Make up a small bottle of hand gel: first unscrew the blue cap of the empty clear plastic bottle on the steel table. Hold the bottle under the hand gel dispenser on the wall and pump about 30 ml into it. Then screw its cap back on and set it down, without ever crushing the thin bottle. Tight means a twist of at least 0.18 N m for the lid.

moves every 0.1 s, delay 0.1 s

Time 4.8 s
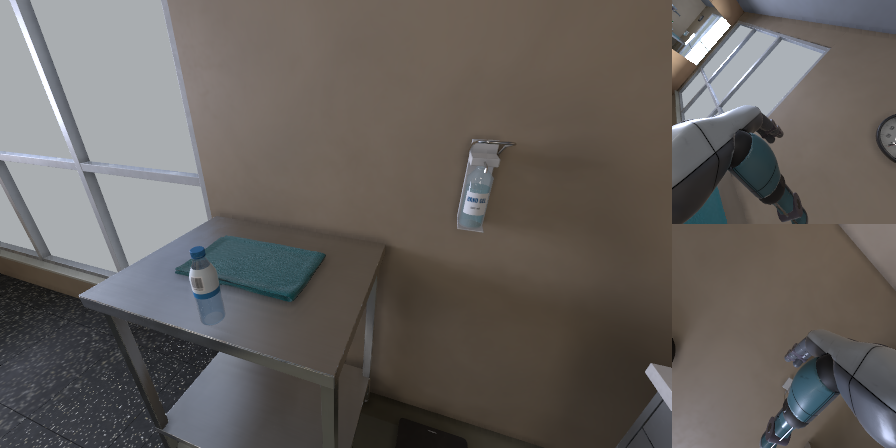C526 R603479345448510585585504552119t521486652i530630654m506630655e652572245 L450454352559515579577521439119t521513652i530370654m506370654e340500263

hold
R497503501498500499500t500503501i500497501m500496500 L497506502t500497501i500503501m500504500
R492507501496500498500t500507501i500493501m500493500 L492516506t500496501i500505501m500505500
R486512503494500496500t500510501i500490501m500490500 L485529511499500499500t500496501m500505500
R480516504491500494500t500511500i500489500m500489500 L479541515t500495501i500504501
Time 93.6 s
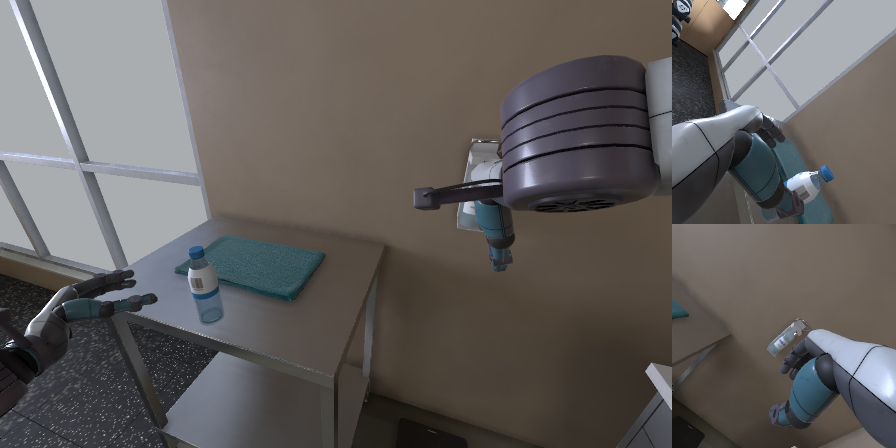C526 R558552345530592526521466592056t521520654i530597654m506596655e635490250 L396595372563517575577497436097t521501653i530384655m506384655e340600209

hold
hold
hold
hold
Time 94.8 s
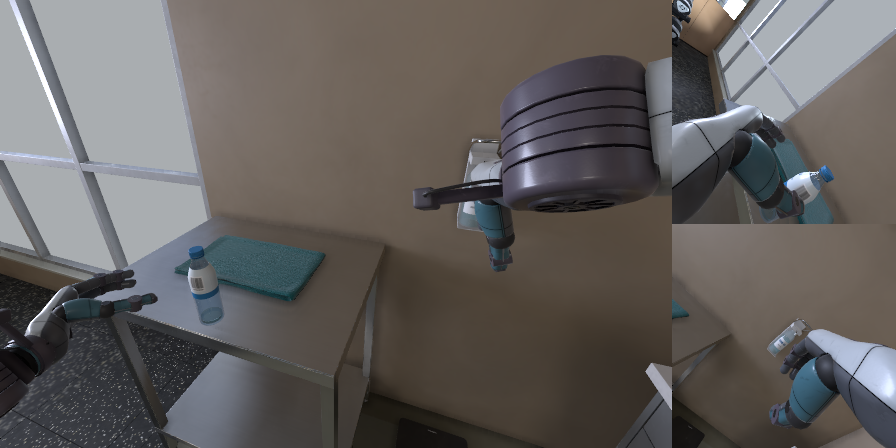C526 R558552345530592526521466592056t521520654i530597654m506596655e635490250 L396595372563517576577497436097t521501653i530384655m506384655e340601209

hold
hold
hold
hold
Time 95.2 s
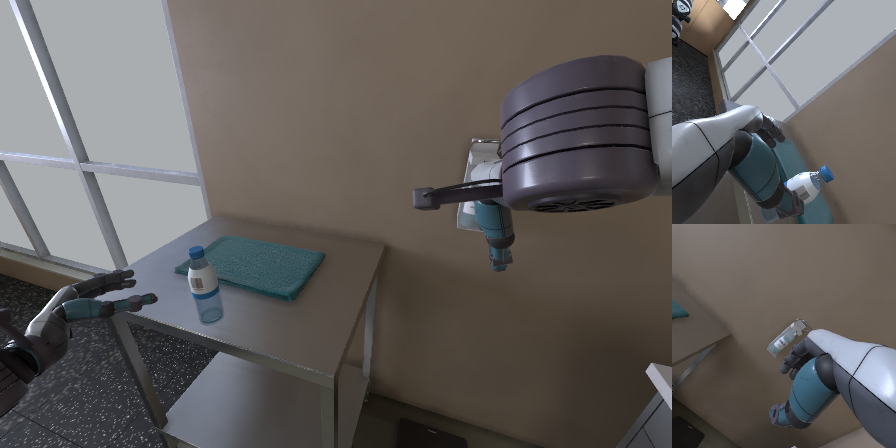C526 R558552345530592526521466592056t521520654i530597654m506596655e635490250 L396595372563517576577497436097t521501653i530384655m506384655e340601209

done
